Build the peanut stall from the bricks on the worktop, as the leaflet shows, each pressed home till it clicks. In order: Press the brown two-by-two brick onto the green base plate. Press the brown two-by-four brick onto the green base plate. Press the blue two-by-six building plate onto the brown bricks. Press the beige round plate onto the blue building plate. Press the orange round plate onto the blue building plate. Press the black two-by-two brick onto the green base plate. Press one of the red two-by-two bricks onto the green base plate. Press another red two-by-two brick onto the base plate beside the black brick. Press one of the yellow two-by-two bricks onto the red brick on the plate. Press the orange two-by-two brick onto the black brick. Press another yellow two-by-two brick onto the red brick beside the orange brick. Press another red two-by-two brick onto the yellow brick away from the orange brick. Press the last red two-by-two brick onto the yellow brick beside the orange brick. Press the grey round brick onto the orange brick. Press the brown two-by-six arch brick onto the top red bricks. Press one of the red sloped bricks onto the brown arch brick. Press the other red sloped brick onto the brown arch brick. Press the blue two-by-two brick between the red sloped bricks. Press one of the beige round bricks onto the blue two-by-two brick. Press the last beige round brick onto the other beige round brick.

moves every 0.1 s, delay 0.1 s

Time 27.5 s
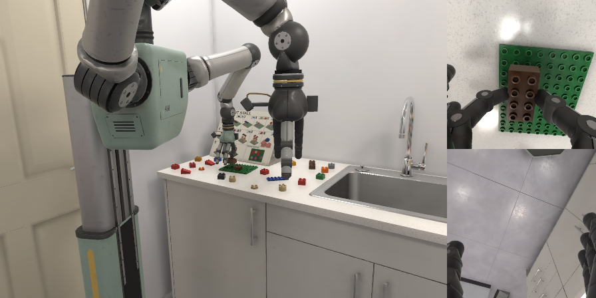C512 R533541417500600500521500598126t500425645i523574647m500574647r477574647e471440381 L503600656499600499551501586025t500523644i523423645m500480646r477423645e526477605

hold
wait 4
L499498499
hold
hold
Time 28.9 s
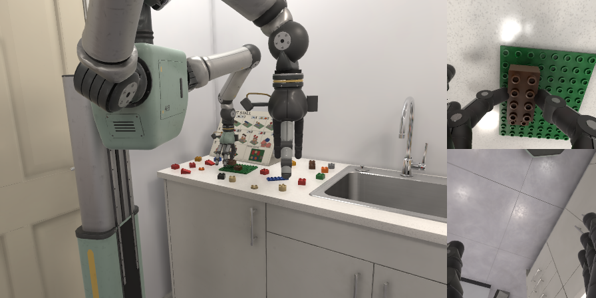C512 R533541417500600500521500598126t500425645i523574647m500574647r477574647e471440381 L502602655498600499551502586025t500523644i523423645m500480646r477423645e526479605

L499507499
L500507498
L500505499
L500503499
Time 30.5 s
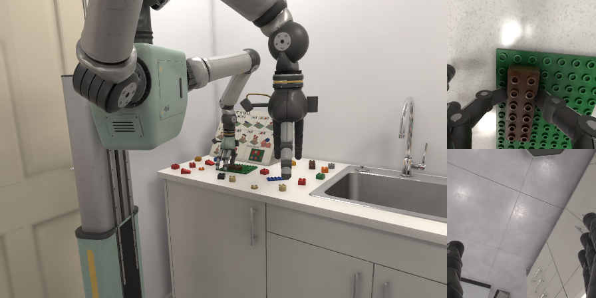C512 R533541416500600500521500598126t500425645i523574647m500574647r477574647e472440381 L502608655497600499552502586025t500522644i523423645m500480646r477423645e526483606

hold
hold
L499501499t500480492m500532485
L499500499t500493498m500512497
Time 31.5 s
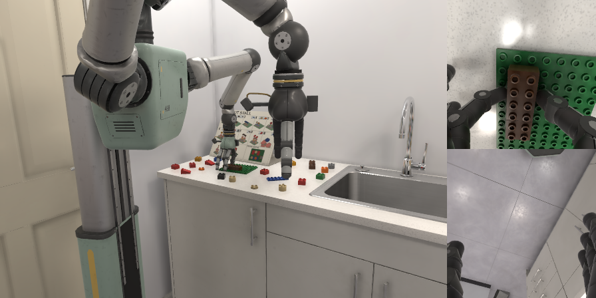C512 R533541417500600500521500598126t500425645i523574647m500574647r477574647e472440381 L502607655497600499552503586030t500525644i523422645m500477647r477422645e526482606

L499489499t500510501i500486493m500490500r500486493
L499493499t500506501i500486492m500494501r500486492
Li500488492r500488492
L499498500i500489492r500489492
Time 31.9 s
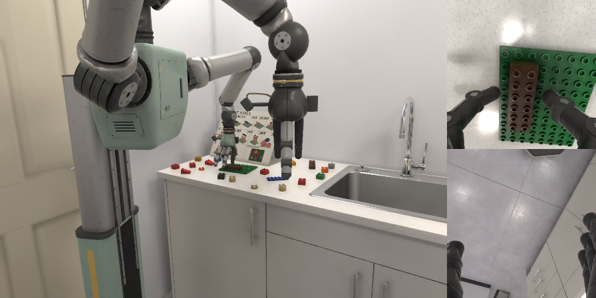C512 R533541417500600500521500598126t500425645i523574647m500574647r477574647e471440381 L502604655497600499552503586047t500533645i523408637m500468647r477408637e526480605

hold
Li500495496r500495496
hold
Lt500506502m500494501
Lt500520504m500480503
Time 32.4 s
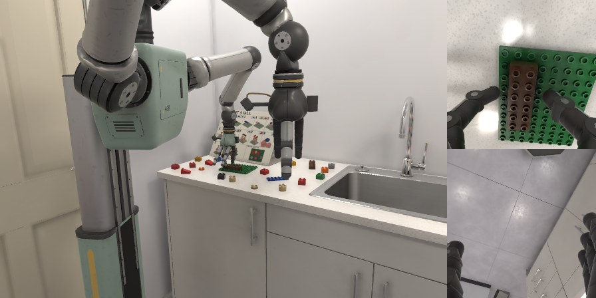C512 R533541417500600500521500598126t500425645i523574647m500574647r477574647e471440381 L502604655497600499552503586047t500533645i523398630m500468647r477398630e526480605

Lt500534502m500467502
Lt500533499m500466498
Lt500526496m500476496
Lm500488497
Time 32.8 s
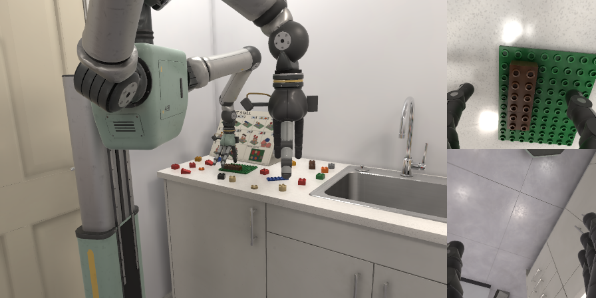C512 R533541417500600500521500598126t500425645i523574647m500574647r477574647e471440381 L502604655497600499552503586113t500565648i523398630m500434649r477398630e526480605

hold
hold
L503495496500498499500t500500499m500502500
L508491491500497499500t500496499m500506500
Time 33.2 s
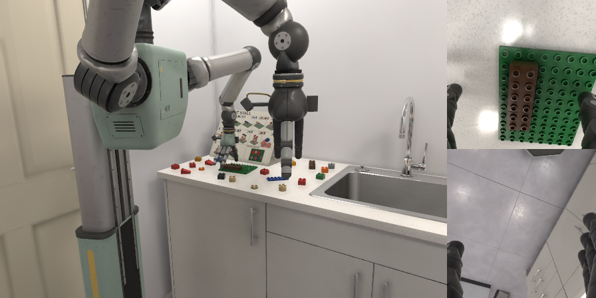C512 R533541417500600500521500598126t500425645i523574647m500574647r477574647e471440381 L502603655497600499551503586126t500574645i523398630m500426647r477398630e526480605

L514490486500495500500t500493500m500508500
L517492483500493500500t500491500m500509500
L520494482500493500500t500490500m500510500
L520495482500493500500t500491500m500511500
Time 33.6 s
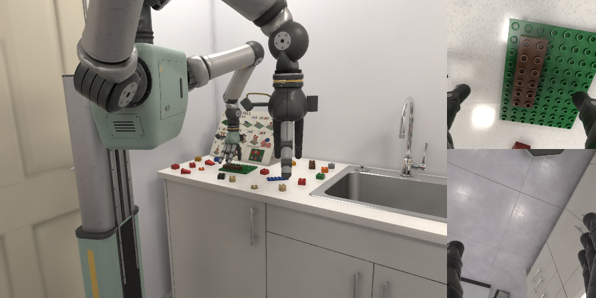C512 R533541417500600500521500598126t500425645i523574647m500574647r477574647e471440381 L509600649498600499544502590112t500566645i523398630m500437647r477398630e529476600

L520496482500492499500t500493500m500511500
L520497482500492499500t500494500m500511500
L519498483500493500500t500494500m500511500
L519498482500493500500t500493499m500511495
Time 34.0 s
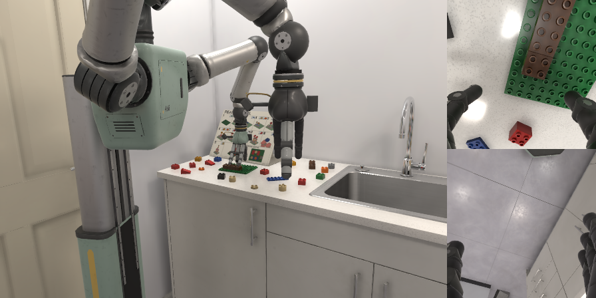C512 R533541417500600500521500598126t500425645i523574647m500574647r477574647e471440381 L518599641499600499533502594090t500557646i523398630m500450647r477398630e532472593

L520498481500493500500t500492499m500511490
L520498481501493500500t500492499m500511487
L520498482501492500500t500491497m500510488
L520498483500492499500t500491494m500504493e502492488
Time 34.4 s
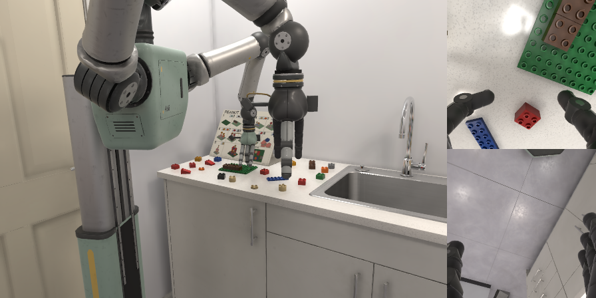C512 R533541417500600500521500598126t500425645i523574647m500574647r477574647e471440381 L528599633499600499523501597066t500549645i523398630m500466636r477398630e535469586

L520498482500493499500t500491491m500503497e501492490
L519499482500493500500t500491488e502493488
L519499482500493500500t500490489e503495487
L520499482500492500500t500492497m500507497e504498487
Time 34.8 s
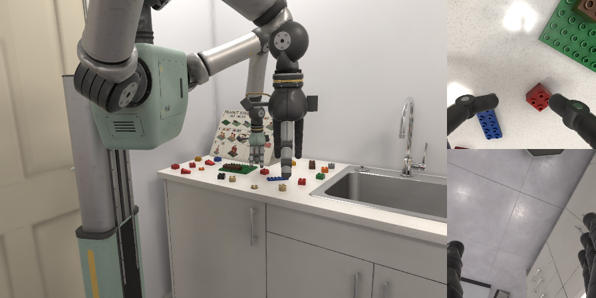C512 R533541417500600500521500598126t500425645i523574647m500574647r477574647e471440381 L537599626499600499512501599049t500536634i523398630m500470631r477398630e535466581

L520499482500492500500t500504503m500501500
L521500482500493499500t500502499m500499500
L520501483500493499500t500499498m500498501
L519501482500493500500t500494498i500501501m500509497r500501501
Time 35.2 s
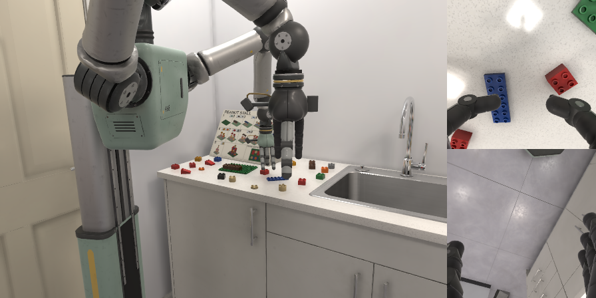C512 R533541417500600500521500598126t500425645i523574647m500574647r477574647e471440381 L546599618500600500500500600045t500534631i523398630m500471630r477398630e537464575

L519502482501493500500t500501500i500499499m500499501r500499499e506504483
L519503484501493499500t500499499m500497501e509509480
L515505487500494499500i500499499r500499499e509513484
L508505492500497500500e506510490
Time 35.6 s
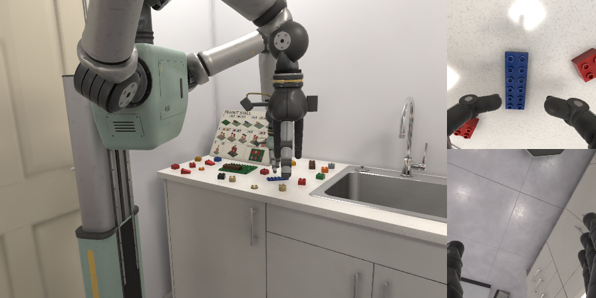C512 R533541417500600500521500598126t500425645i523574647m500574647r477574647e471440381 L555601611500600500489500599043t500532630i523398630m500472631r477398630e539466568

L503503496500499500500e503507495
hold
L498499500
hold
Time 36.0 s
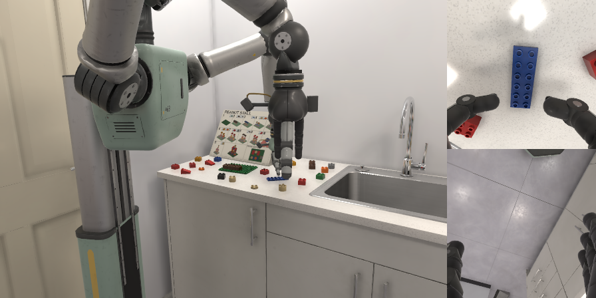C512 R533541417500600500521500598126t500425645i523574647m500574647r477574647e471440381 L556602610500600500487500599043t500531629i523399630m500470631r477399630e541468566

L499502500t500496500m500502500
L499516500t500493500m500505500e508521496
L499529500m500505500e513537491
L499529499m500505500e512539490
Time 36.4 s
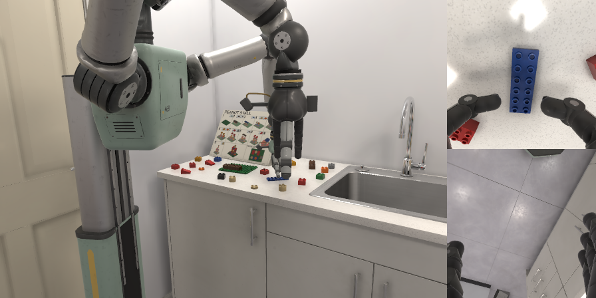C512 R533541416500600500521500598126t500425645i523574647m500574647r477574647e471440381 L556607610500600500487500599037t500527629i523399630m500473631r477399630e542472565

L499520499t500497500m500505500e508530491
L498510499m500505500e505520492
L498503500t500498499m500505500e503513493
Lt500500499m500501500
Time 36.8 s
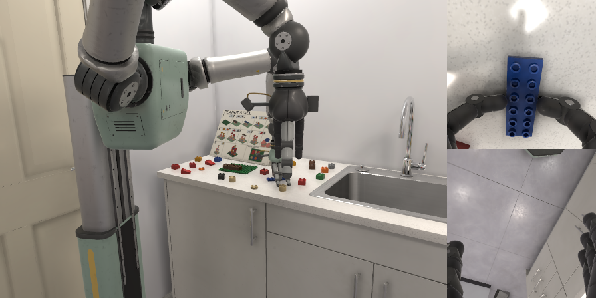C512 R533541417500600500521500598126t500425645i523574647m500574647r477574647e471439381 L556615610500600500488500599028t500524630i523399630m500478631r477399630e546484561

Lt500499498i500500499m500505497r500500499
Li500501501r500501501
L500500500t500497499i500501501m500505498r500501501
hold
Li500501500m500504500r500501500
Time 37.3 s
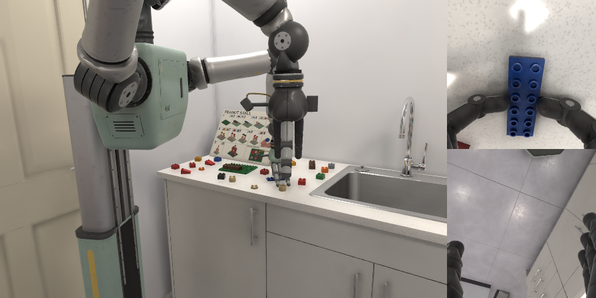C512 R533541417500600500521500598126t500425645i523574647m500574647r477574647e471440381 L556614610500600500488500599026t500524628i523401632m500480629r477401632e546486560

L499499499i500501501
L499496499r500501501
L497492501t500496499i500503502m500505499r500503502
L490486507500503500500i500501501m500506498
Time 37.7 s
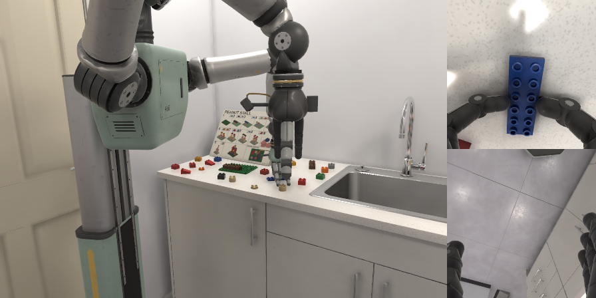C512 R533541417500600500521500598126t500425645i523574647m500574647r477574647e471440381 L556613610500600500488500599025t500524629i523401633m500481630r477402633e546485560

L482481514499506500500
L471481523499510500500t500495498i500502502m500508497r500503502
L463485529499514500500t500494498i500501501m500509496
L459488533500515500500t500493497i500502501m500510495r500503502
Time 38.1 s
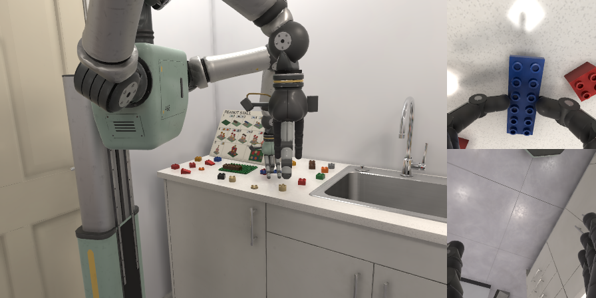C512 R533541416500600500521500598126t500425645i523574647m500574647r477574647e471440381 L547606617500600500499500600025t500524629i523403634m500481631r477406636e545481563

L458490534500515500500m500511495r500503502
L459491533499516499500
L459492533499516499500t500491496i500505503m500513494r500503502
L458493533500515500500i500507504r500503502
